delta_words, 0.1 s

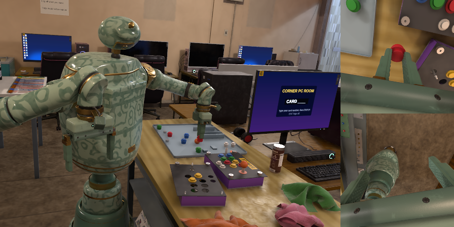R -191 352 731, 1 100 1, -73 1 -68, 110. L 179 470 1328, 0 100 0, 26 0 -96, 21. Base. Camera 1463, 2 27 96, 100 -7 0

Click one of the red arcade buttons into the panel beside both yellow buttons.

R right 0 tipaway 0 L up 1 near 55 cw 8 close 21 B500500500
